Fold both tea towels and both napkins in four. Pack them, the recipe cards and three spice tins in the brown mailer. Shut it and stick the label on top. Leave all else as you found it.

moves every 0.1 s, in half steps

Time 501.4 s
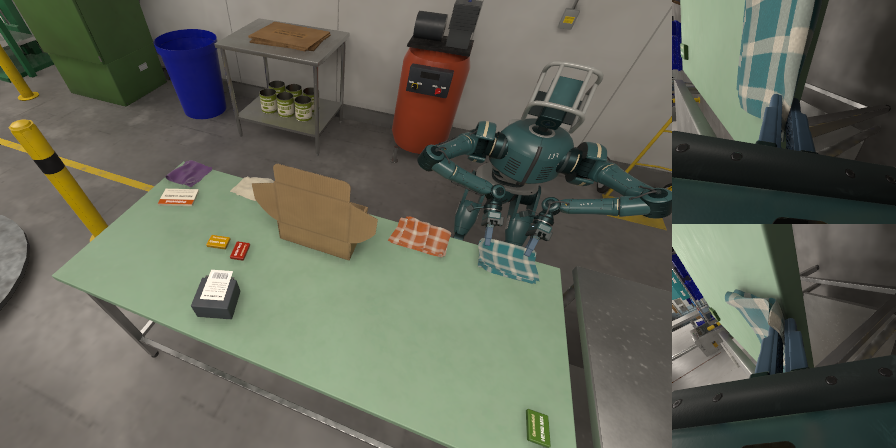C548 R659761456482560422521580556005e602703523 L694761443456560433522579557007e779694452

L500502500502500499503
hold
L500500500500500500495
L500498500500500500495
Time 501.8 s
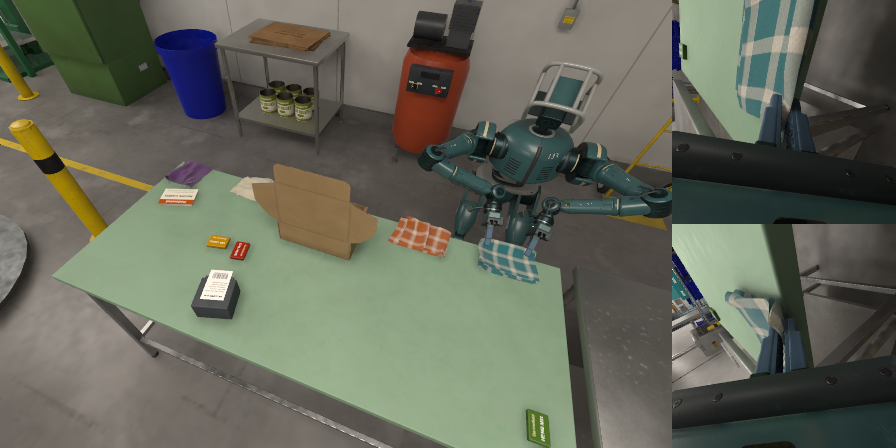C548 R659761456482560422521580556005e602703523 L694761443456561434522579557006e779694452

L500500500
hold
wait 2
R499498503 L500494500
R498484501 L499482498e502482506
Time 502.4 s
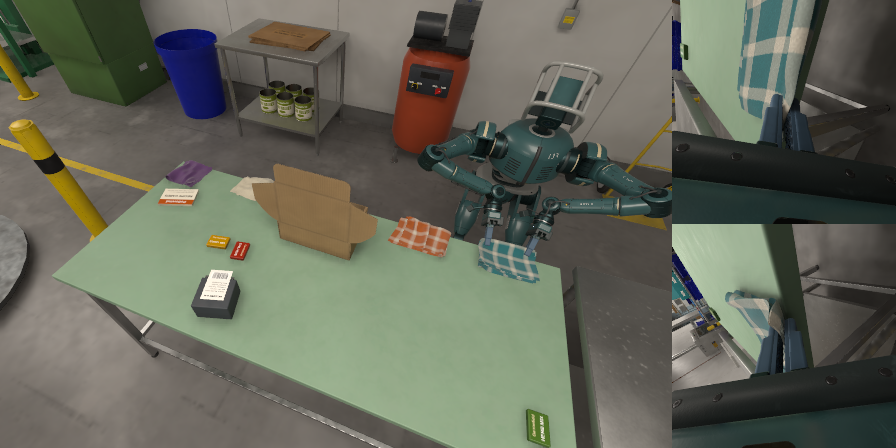C548 R659760456482560422521580557004e602703523 L694760443456561434522579558006e779693452

R500468500 L499466496e508470510
R499454498 L498456494500500500490e510468511
R499450496 L498452494e513468512
R498448494 L497452492
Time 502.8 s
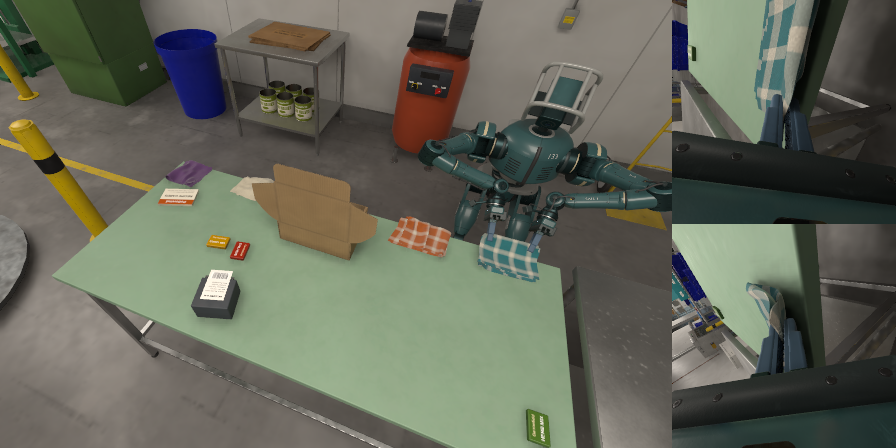C548 R659752456482561423522579558004e601698525 L694752443456561434522578558005e781687454

R497450491 L496452489
R496448489 L493450487
R495452487e503470509 L495450485
R494452483e501472510 L495452485
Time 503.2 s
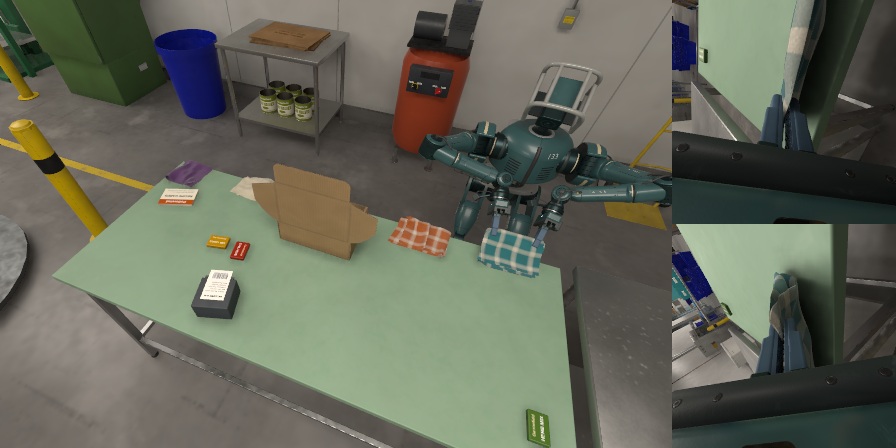C548 R658742454482562423522579558004e601692528 L693742440456561434522578558005e784681457

R495462485e501480508 L495462487
R495476491e500488506 L495476491498500501500
R499488496 L498488494
R499496498
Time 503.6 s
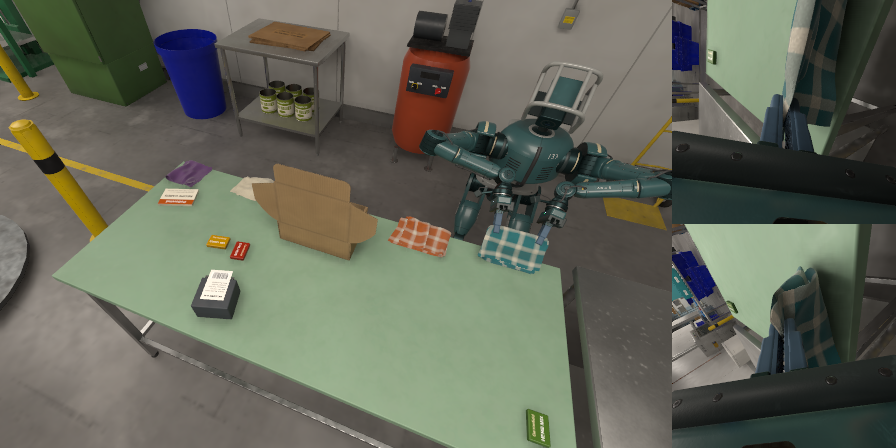C548 R657736452482561423522579558004e601689529 L692736438456561434522579558005e786678458

hold
hold
hold
hold
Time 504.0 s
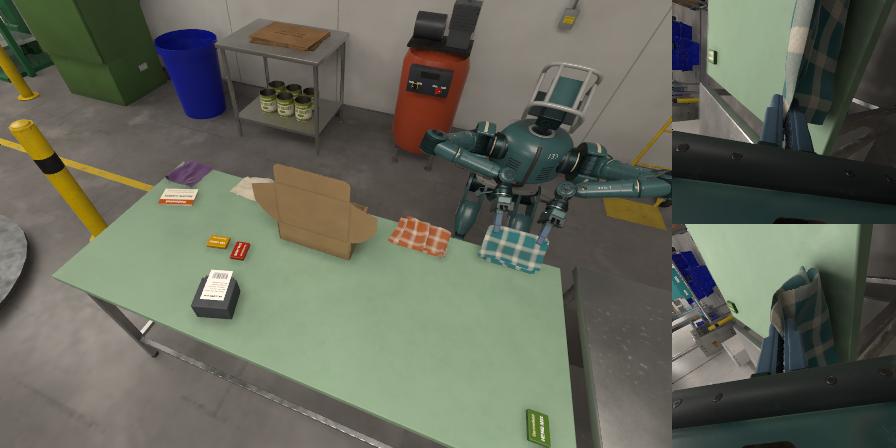C548 R657736451482561423522579558004e601689529 L692736438456560434522579557005e786679458

hold
hold
hold
R499482498 L499482498
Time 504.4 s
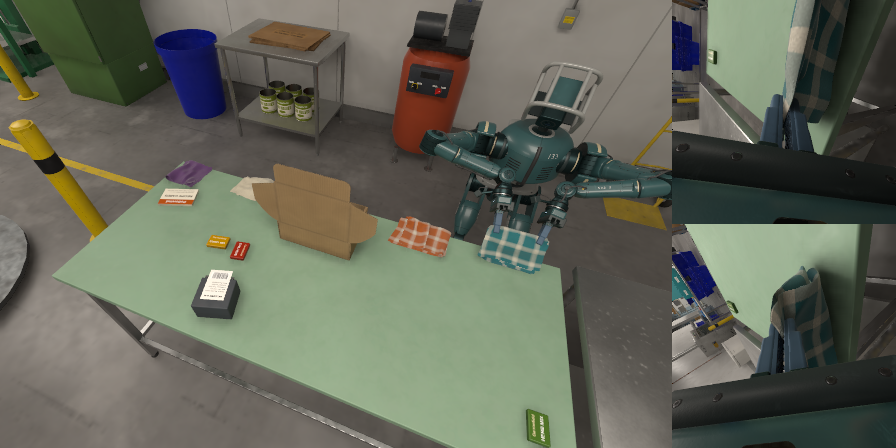C548 R657736451482561423522579558004e601689529 L692736438456560434522579558005e786679458

R499462496 L499462496
R498440494 L497440492
R497428492 L495428491e512464523
R497420491 L495422491499500498500
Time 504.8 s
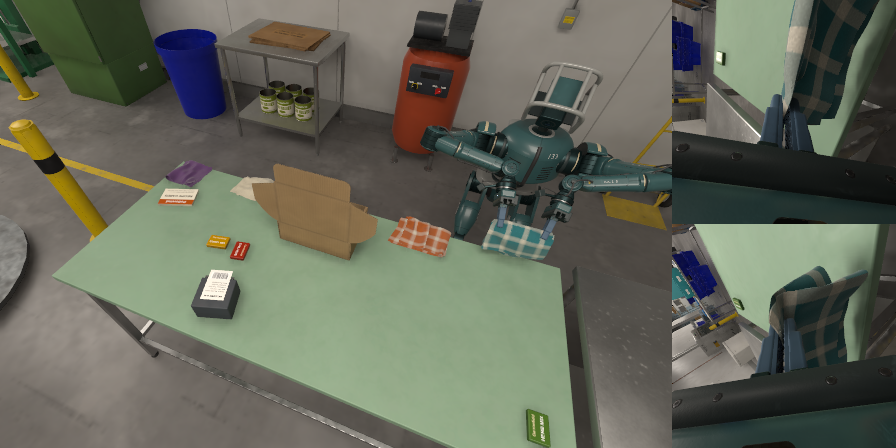C548 R657725450482562423522579558004e602684531 L692725437456561434522579558005e788674461

R497420491e508462516 L495418491
R499420490 L497420491
R499418490498500501500 L497420491
R497420492 L497420491
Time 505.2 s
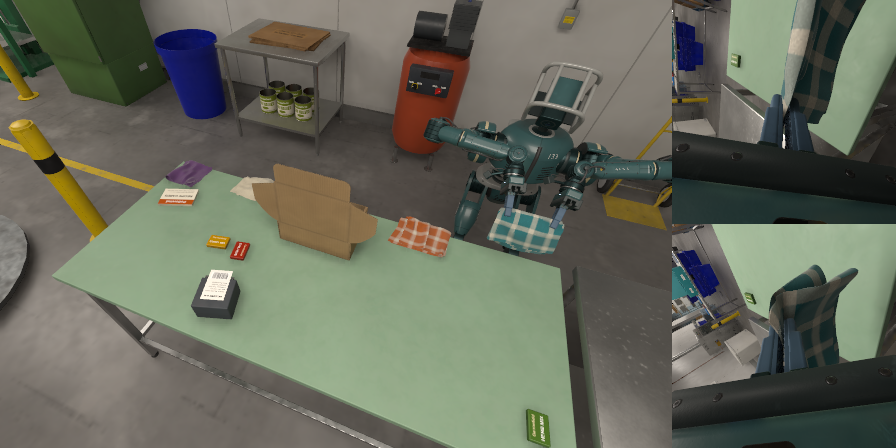C548 R656708448482561423522579558004e604677533 L691708435456561434522579558005e789668466

R497424492 L497424491
R497440492 L497440492e499480515
R498458494 L498460494
R499480496 L499480496
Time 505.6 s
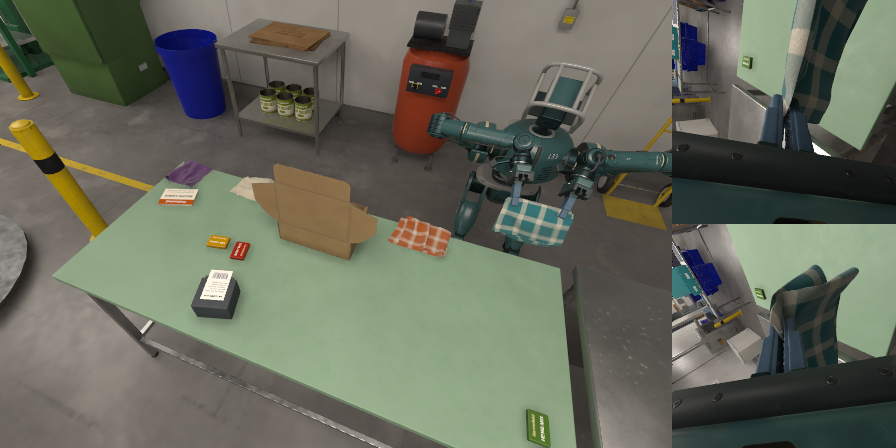C548 R656695447482561423522579558004e606673534 L691695434456561434522579558005e790664469

R499494498
L500500500
hold
hold
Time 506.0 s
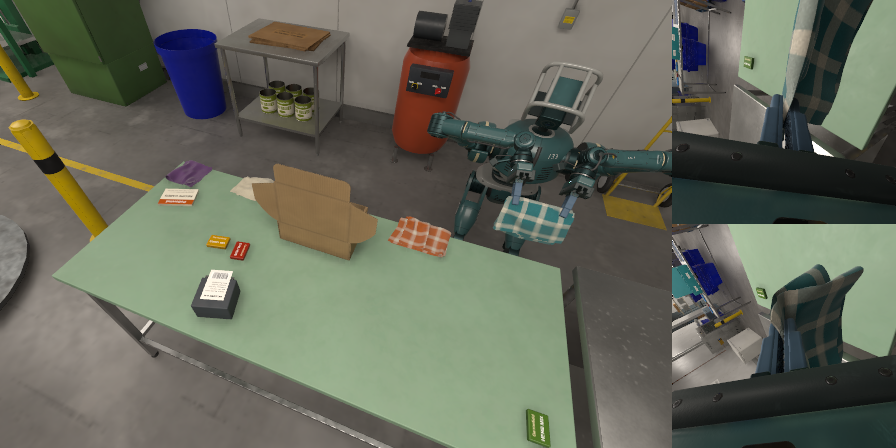C548 R655695447482561423522579557004e606673534 L691695433456561434522579558005e789664469

hold
hold
hold
hold
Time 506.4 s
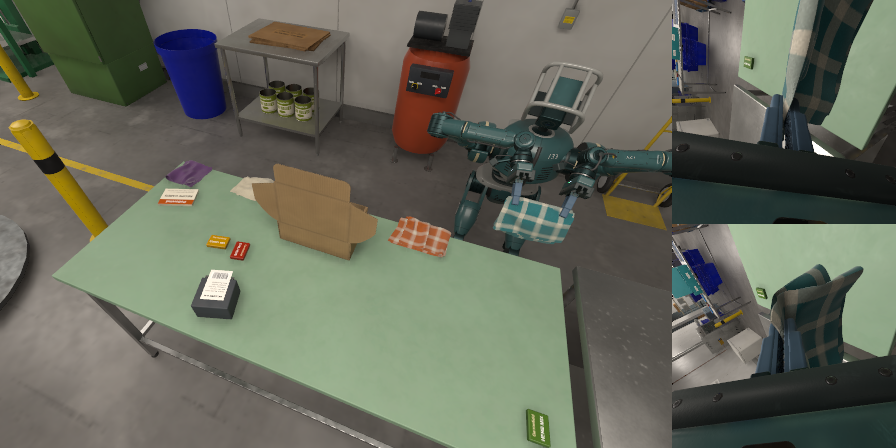C548 R655695447482561423522579557004e606673534 L691695433456561434522579558005e789664469

hold
hold
B501498500
B501496500
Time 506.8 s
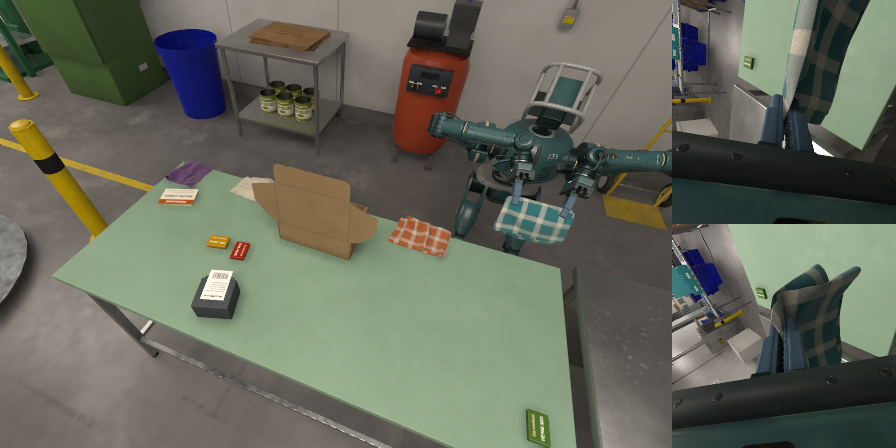C548 R655695447482561423522579557004e606673534 L690695433456561434522579558005e789664469

B501494500
B500492500
R500500500 B500490500
B500488500
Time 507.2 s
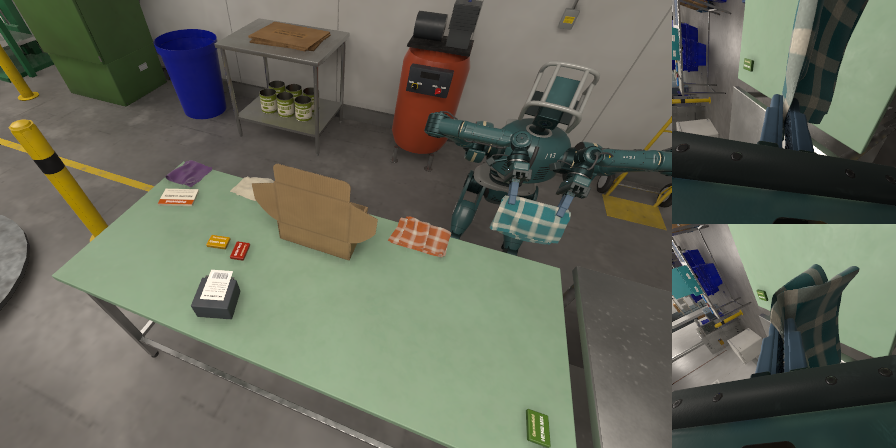C548 R652695447481561423522579557004e603673535 L687695434456561434522579558005e786664470

B501486500
B501484500
B501483500
B501481499
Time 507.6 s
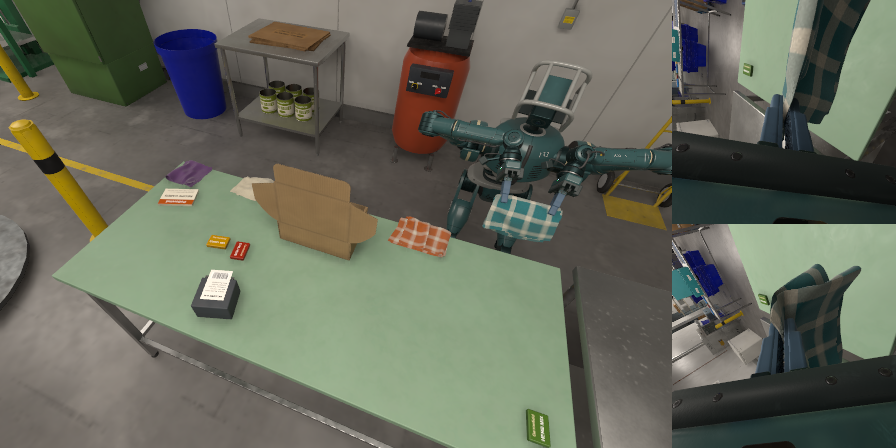C548 R646695449482561423522579557004e597673537 L681695436456561434522579558005e780664471

B501479499
B501477500
B501475500
B501473500
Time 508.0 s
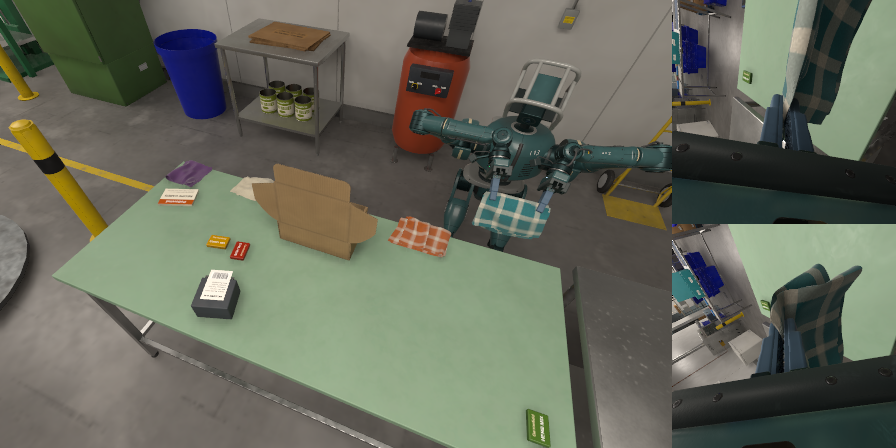C548 R637695452481561423522579557004e588673540 L672695439456561434522579558005e771664474

B501472500
B501470500
B502469499
B502468499
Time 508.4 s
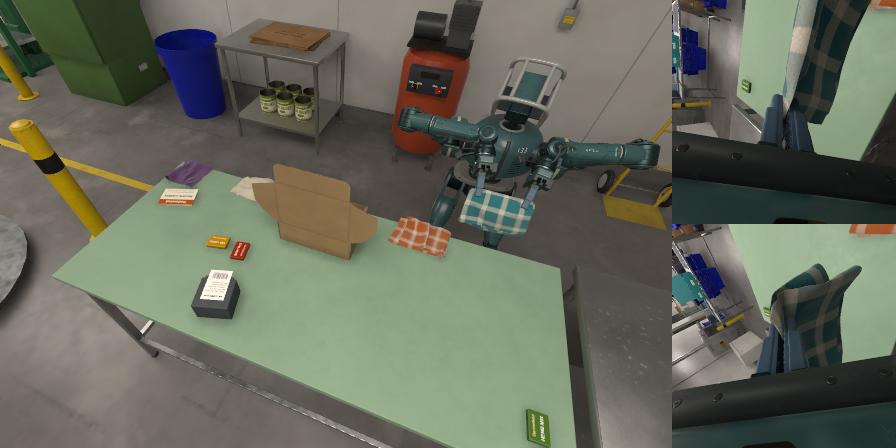C548 R625695456481561423522579557004e576673544 L661695443456561434522579557005e760664478

B502466500
B501465500
B501464500
B502463499
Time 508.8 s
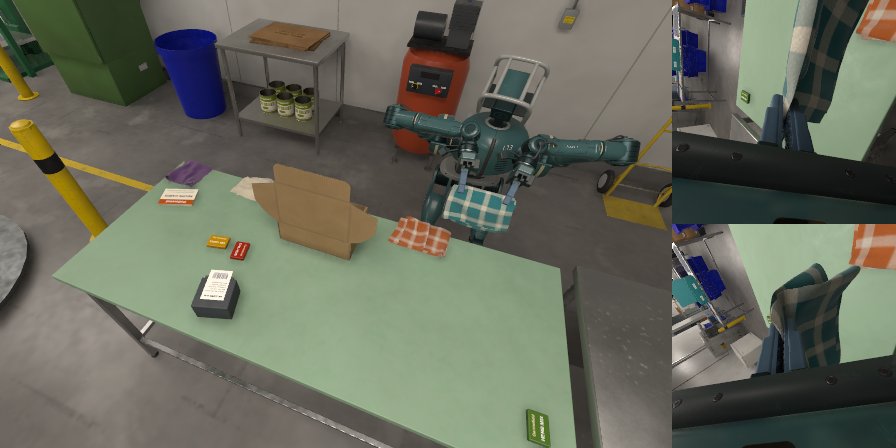C548 R612695461481561423522579557004e563673549 L647695448456561434522579557005e746664483

B502461499
B502461499
B502460500
B502460500
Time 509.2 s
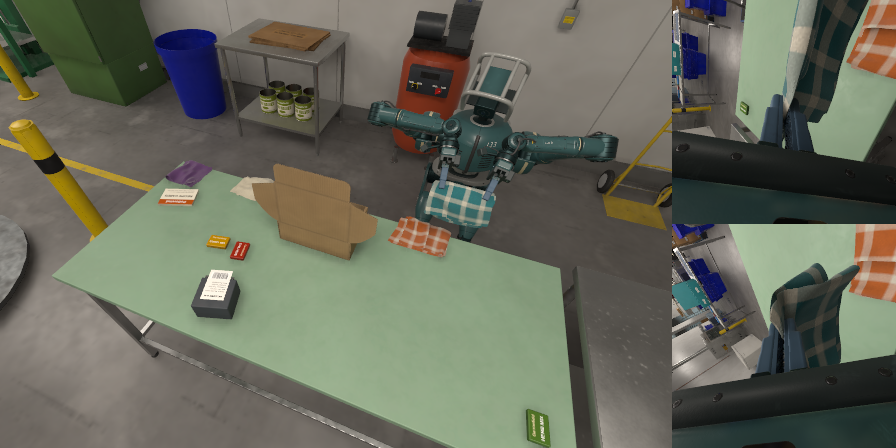C548 R596695466481561423522579557004e547673554 L631695453456561434522579557005e730664487

B502459500
B502458499
B502458499
B502458499
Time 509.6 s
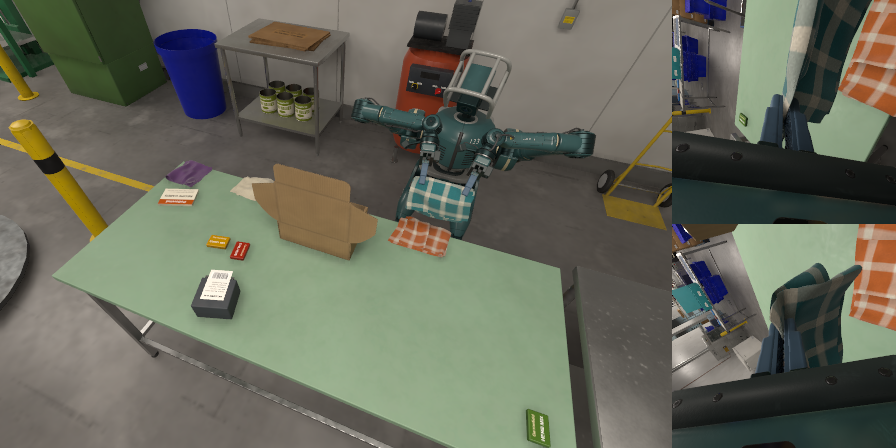C548 R579695472481561423522579557004e531673560 L614695458456561434523579557005e714664493

B502457500
B502457500
B502457500
B502457499
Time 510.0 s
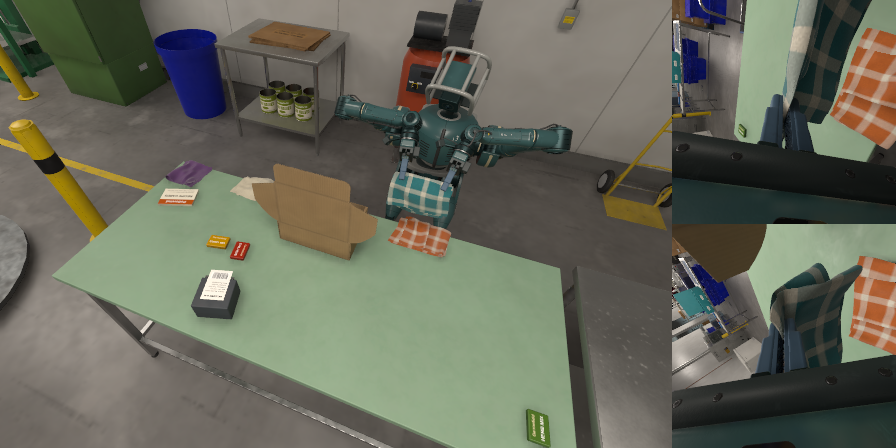C548 R562695477481561423522579557004e514673565 L597695464456561434523579557005e697664498

B502457499
B502457500
B502458500
B502459500
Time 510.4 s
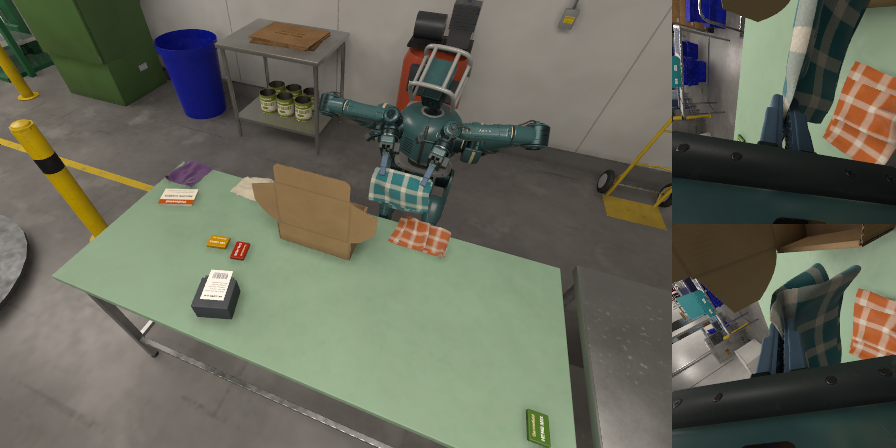C548 R545695483481561423522579557004e497673571 L580695470456561434523579557005e680664504

B502459499
B502460499
B502460499
B502461500
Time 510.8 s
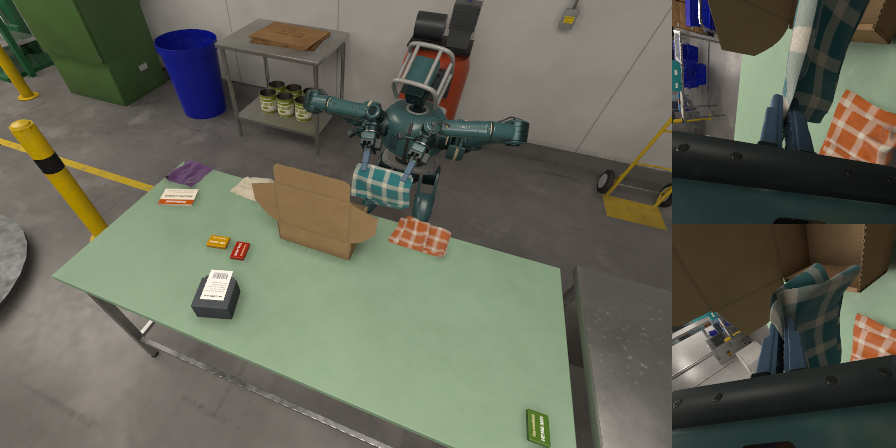C548 R529695489481561423523579557004e481673577 L564695475456561434523579557005e664664509

B502462500
B502463500
B501464499
B501465499
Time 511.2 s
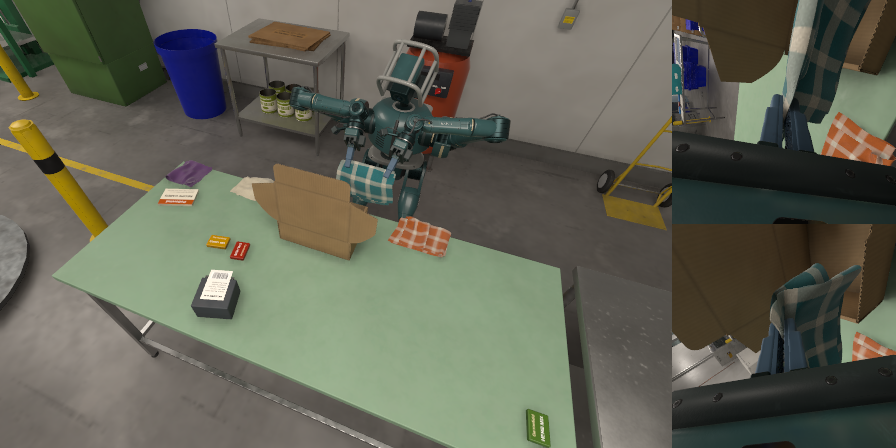C548 R514695494481561423523579557004e466673582 L549695480456561434523579557005e649664514

B501467500
B502468500
B502470500
B502471499
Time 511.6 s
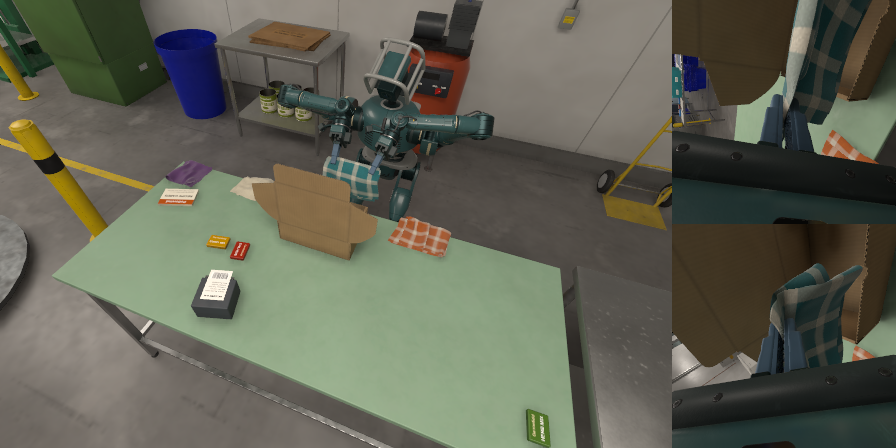C548 R502695498481561423523579557004e454673586 L537695484455561434523579557005e636664518

B501472500
B501473500
B501475500
B501477499
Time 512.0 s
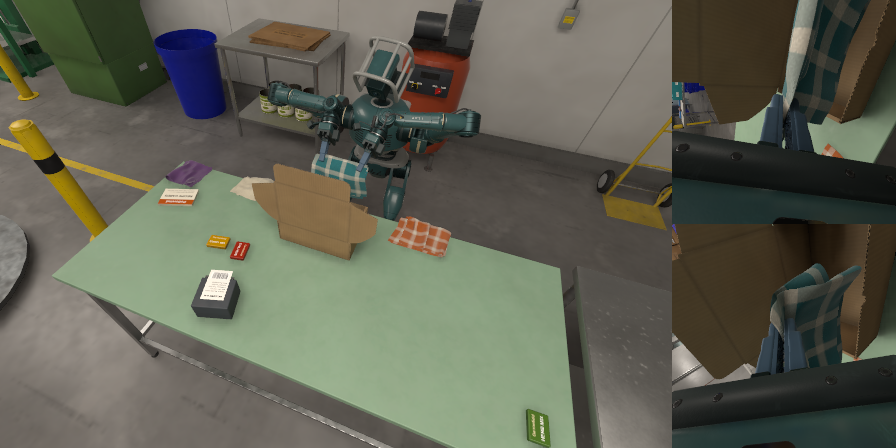C548 R491695502481561423523579557004e443673590 L526695488455561434523579557005e625664522

B501479500
B501481500
B501483500
B501485500
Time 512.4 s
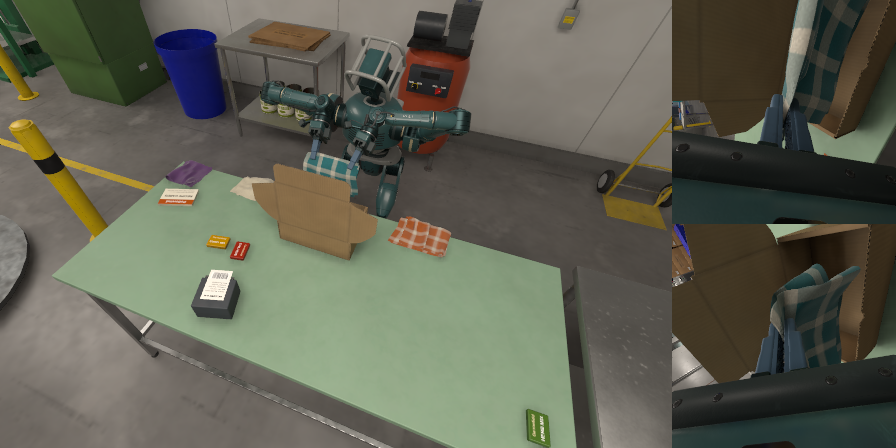C548 R483695504481561423523579557004e435673593 L518695491455561434523579557005e618664525

B501487500
B500489500
B500490499
B500492500
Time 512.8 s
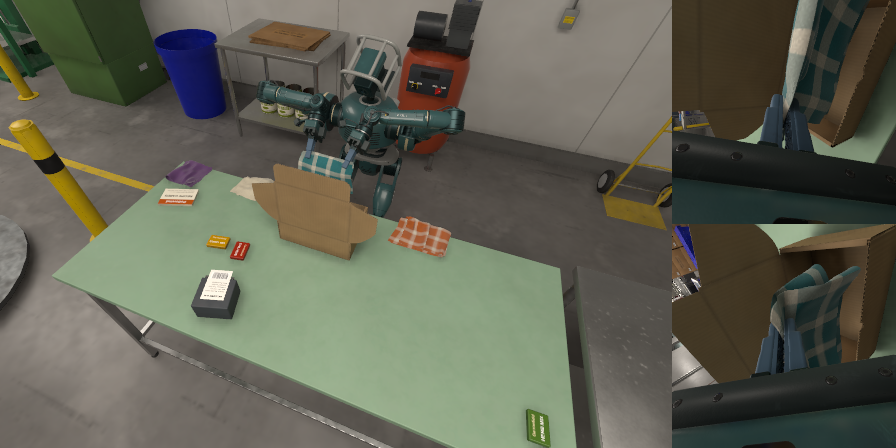C548 R478695506480561423523579557004e431673594 L513695492455561434523579557005e613664526

B501494500
hold
hold
hold
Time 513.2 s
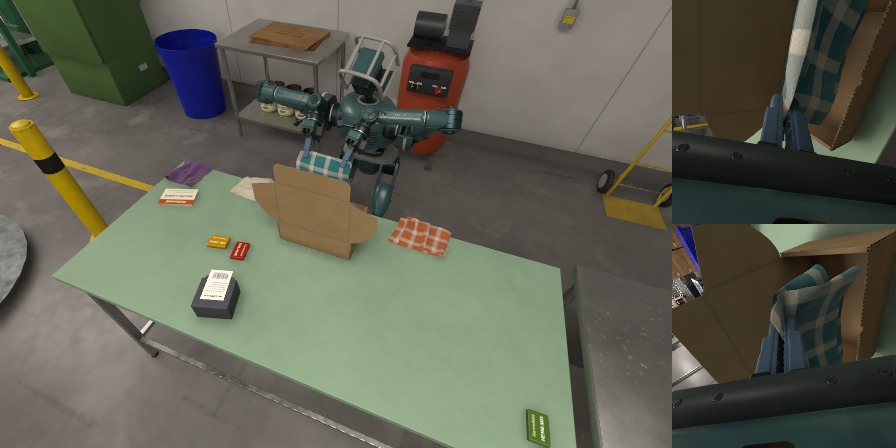C548 R477695506480561423523579557004e429673595 L512695493455561434523579557005e611664526

hold
hold
hold
hold
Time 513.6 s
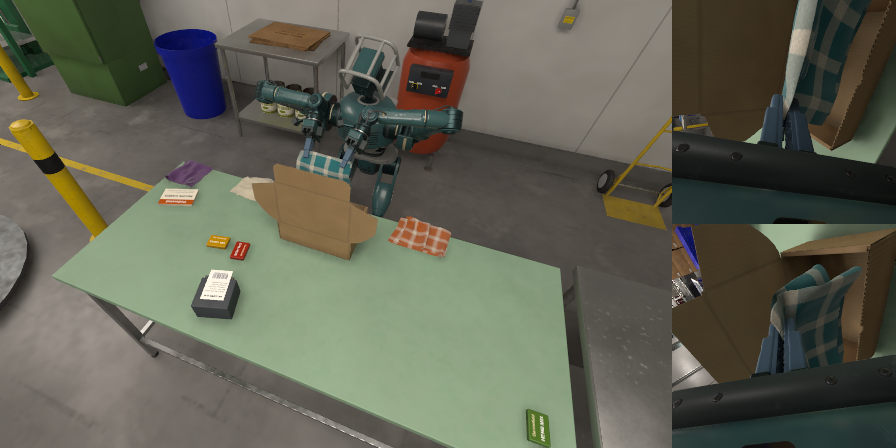C548 R477695506480561423523579557004e429673595 L512695493455561434523579557005e611664526

R504500482 L504500482498500501500
R507500459498500501500 L507500459
R509500435496498501500 L510500437496498501500
R510500425494498502500 L508500425495498504500
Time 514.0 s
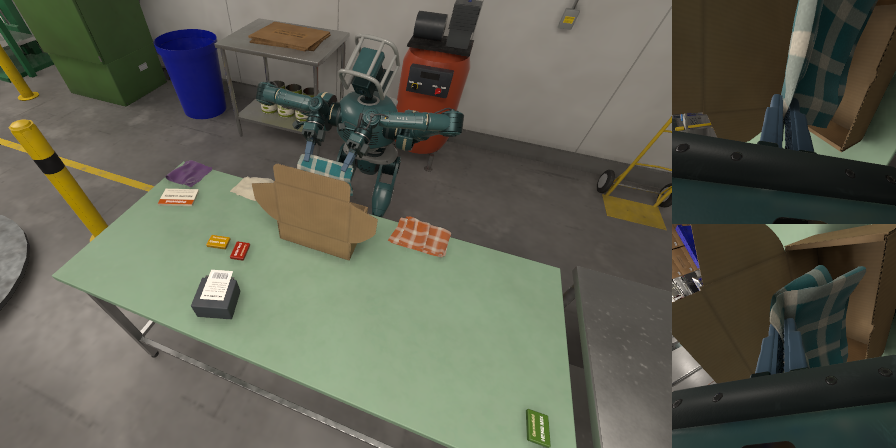C548 R478695499480560423522579557004e432673590 L513695485455560433522580556005e612666525

R504500422494498502500 L503500423495500504500
R498502422492498503500 L496502423494500502500e492514488
R486504424 L485506427494498502500
R478510425494498502500 L475512428494498502500
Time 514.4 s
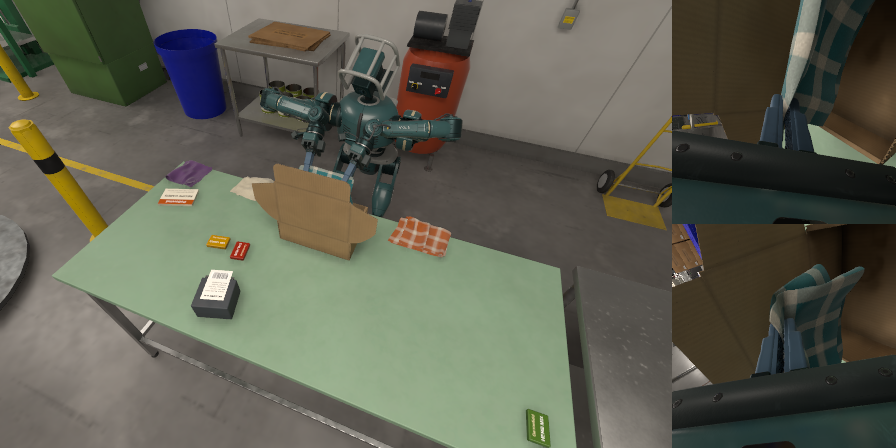C548 R478696483480557421521582554004e437675581 L513695470455557431521582554005e611670522

R471522423494500502500 L472524425494500502500
R471534423492500503500e513526470 L472534425495500504500
R476544437492500501500e508526476 L474544437495500504500
R481550452 L480550454494500502500
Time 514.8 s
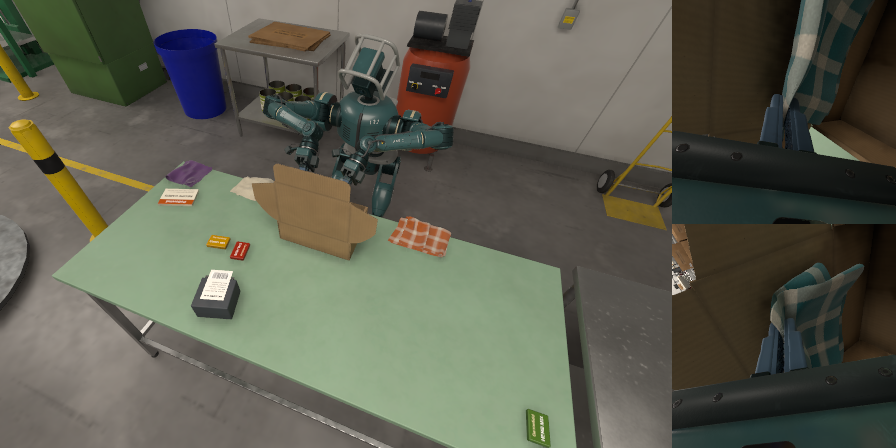C548 R472702468480554418519584551004e440680575 L507702454454554429519584551005e603675517

R485556469496500501500 L486556471
R491562482 L492562484e493524487
R497566491 L497566491499500503500e499524490
R498566494 L498564494e499524490
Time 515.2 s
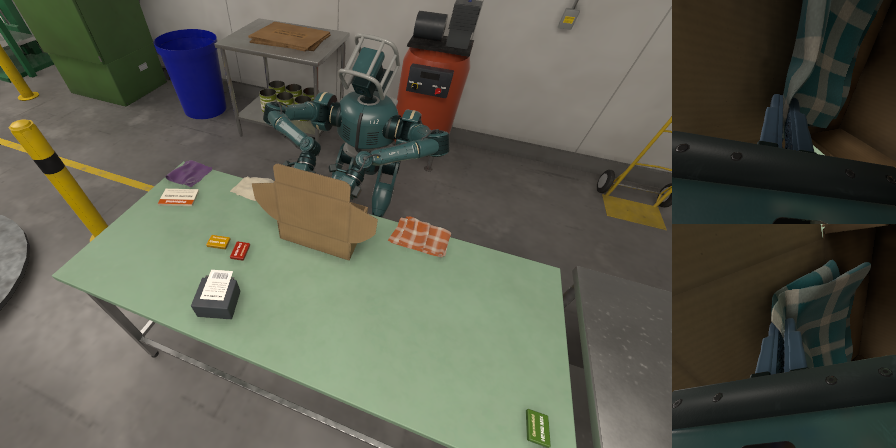C548 R470715463479553417519585549004e440687572 L505715450454552428519585550005e601681514

R499556496 L499558498
R497542499 L500542500
R498524501 L500522500
L500506500
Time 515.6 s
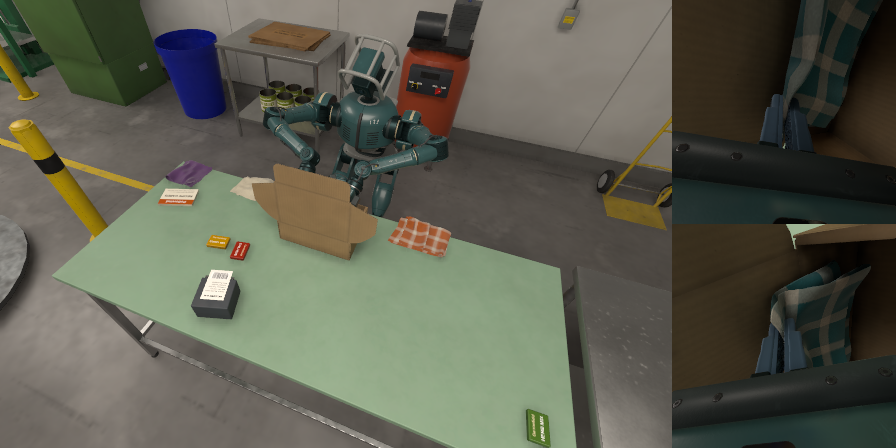C548 R470724463480553417519585549004e439691571 L505724450454552428518585550005e601685513

L500500500
hold
R500498500
hold
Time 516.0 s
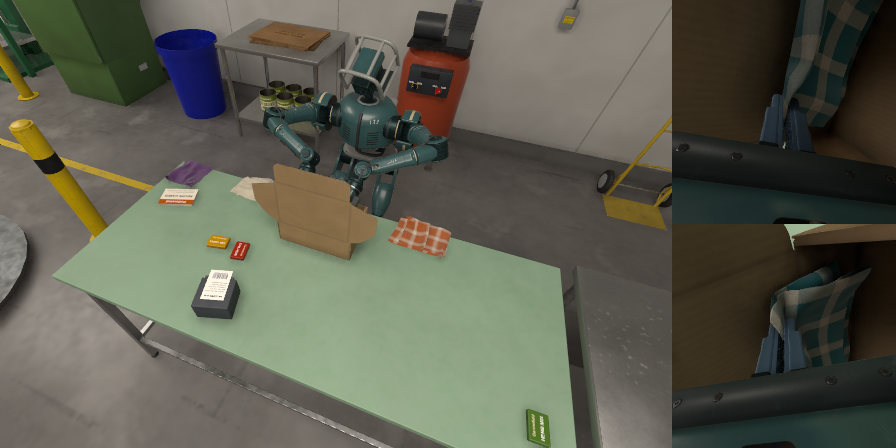C548 R470724463480553417519585549004e439691571 L505724450454552428518585550005e601685513

L500498500
R501498502
hold
R500498500
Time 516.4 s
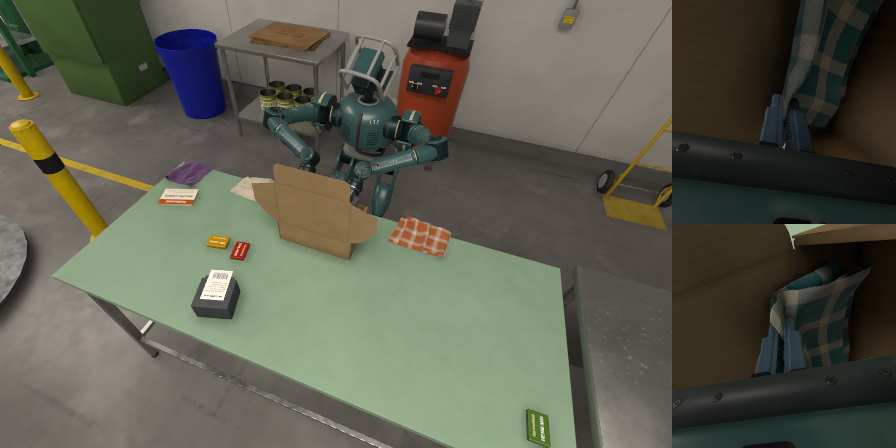C548 R470724463479553417519585549004e439691571 L505724450454552428518585550005e601685513

hold
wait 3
R500510500 L498510501
R500522500 L498522501
R500534500 L500532500
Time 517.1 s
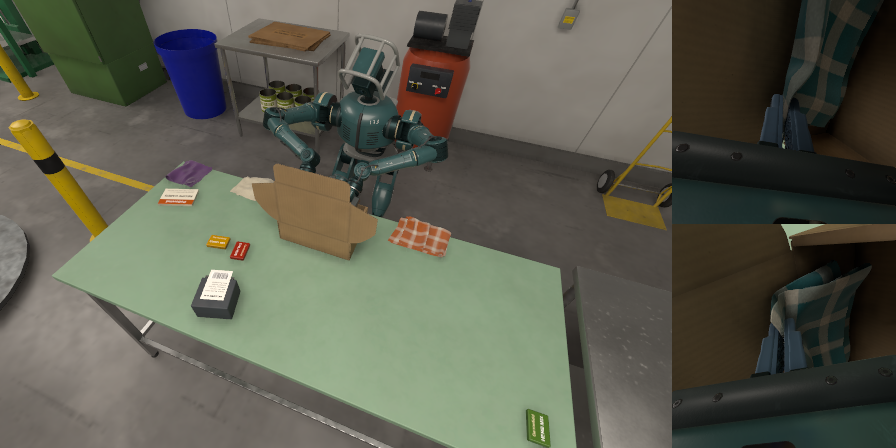C548 R470726463480552417519585549004e439692571 L505726450454552428518585550005e601686512

R501536502 L501534502
R501532504502500499500 L501532504502500499500
R503526508504500499500 L503526508
R507520519506500498500 L509518518506500498500
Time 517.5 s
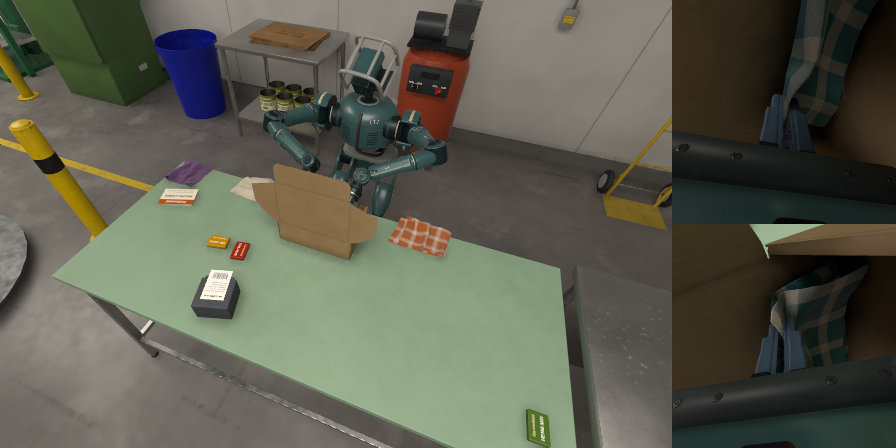C548 R471732464480554418519584550004e438695570 L505732450454553428519584550005e601689511

R511516532509500497500 L513516531509500497500
R515512537515500495500 L515512537514500493500
R515512537521500493500 L515512537520500491500e509480507
R515512537522500490500 L515510537522500490500e505476509
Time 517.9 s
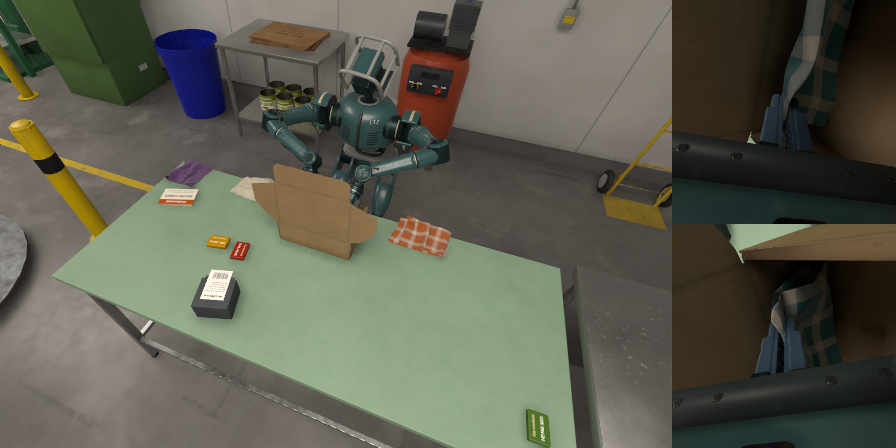C548 R473735471482562424522578558004e437694572 L508735457456561434522578558005e603687512

R513512538524500489500 L515514537524500489500
R515516537526500491500 L514516535526500489500
R514520535526500491500 L514520535526500491500
R514522535526500491500 L514522535526500491500
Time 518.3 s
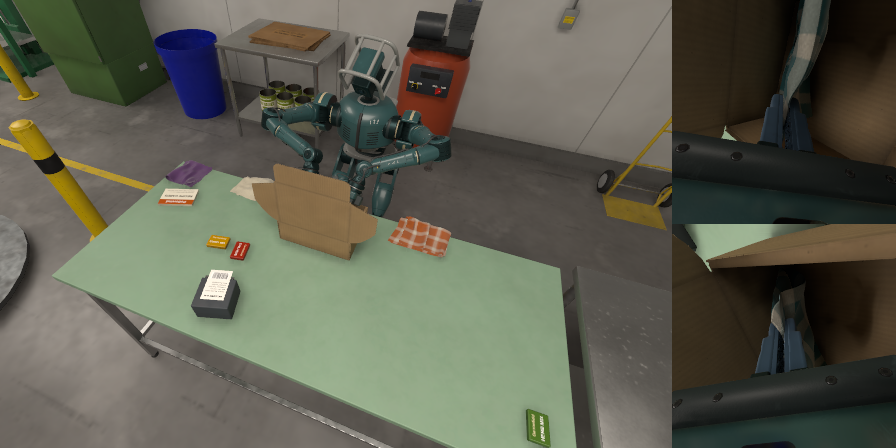C548 R476739478487576436527565571004e436693573 L511738465461575446527565571005e604685513

R512524534528500488500 L514524535528500488500
R513524531528500488500 L514526533528500488500
R513526531528500488500 L511528532528500488500
R513526531526500491500e506500494 L511528530528500488500
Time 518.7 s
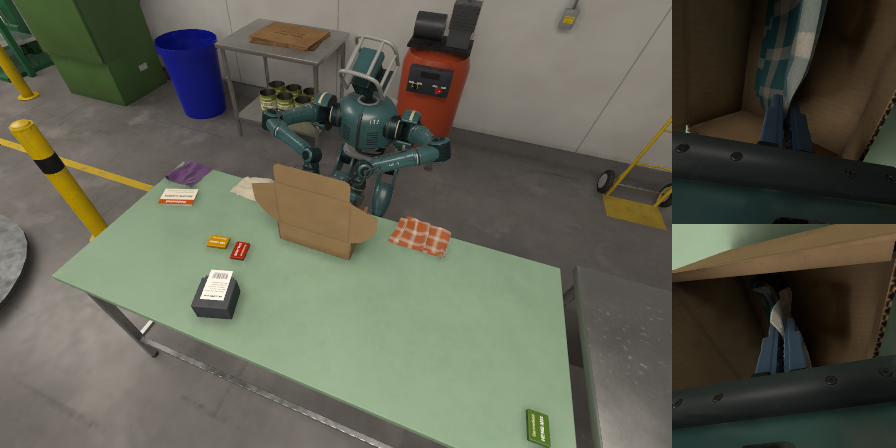C548 R479744485493587452532548582004e437694572 L514744472467586462531548582005e603686512

R511528530526500491500 L510526528526500489500
R509526526528500490500 L512526528526500491500
R511524526528500488500 L511524526528500490500
R510520522524500489500 L510520522526500491500
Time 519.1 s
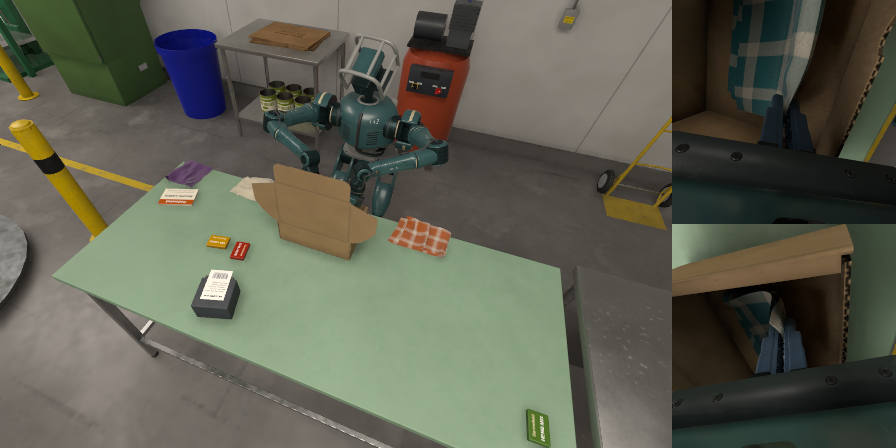C548 R481749491500595470534529590004e438695570 L516749478473594480534529590005e602689511

R507516519523500492500 L507516519522500490500
R505514515519500493500 L505512515516500492500
R505508509513500495500 L504508511513500495500e489500500
R501504504 L504506505508500497500
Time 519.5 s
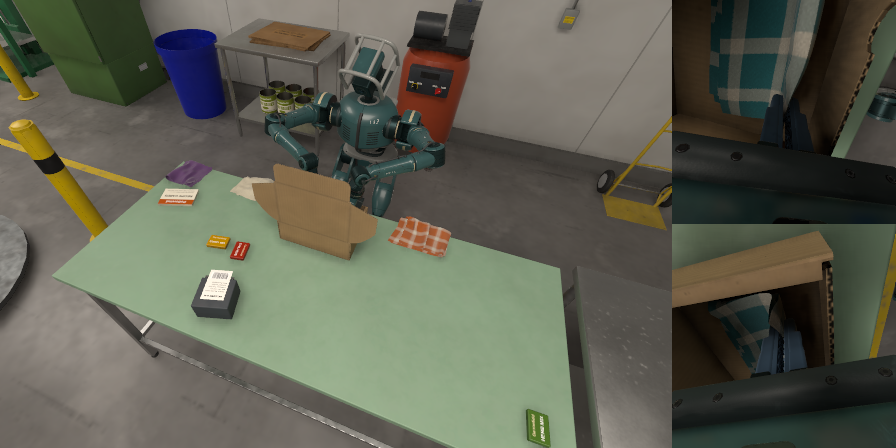C548 R482752494504598482535515592004e440697568 L517752481478597492535515592005e599691511

hold
L500500500
hold
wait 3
R500502500
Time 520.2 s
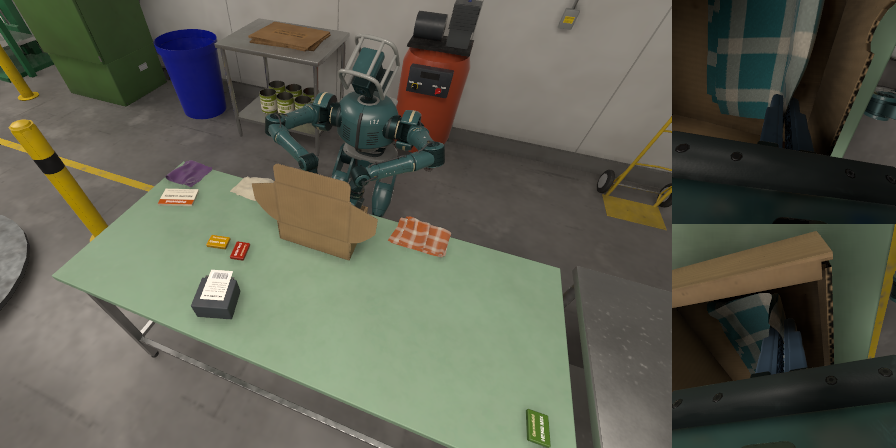C548 R482752494504598483535514592004e440697568 L517752481479597493535514593005e599690511

hold
hold
hold
hold
R496498495504500499520 L499500492506500498519
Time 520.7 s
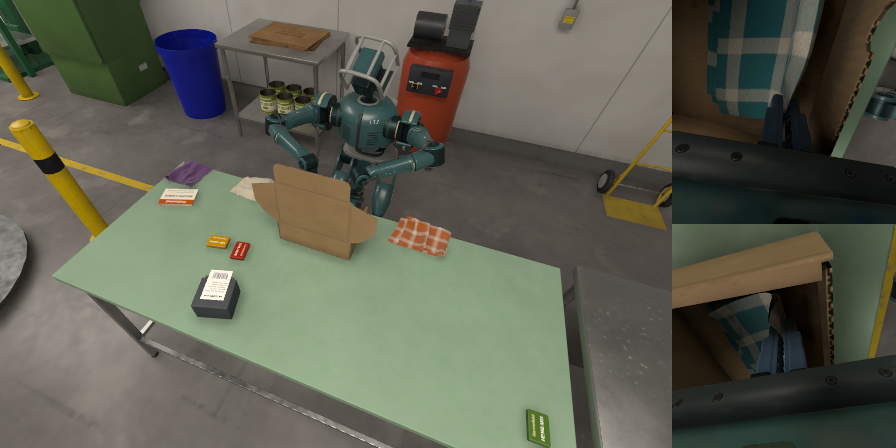C548 R482752494505598483535514592006e440697568 L517752481479597493535514593005e599690511

R494496489508500497500 L497500486508500497500
R496494489 L496498489506500498500
R500494494 L499494496
hold
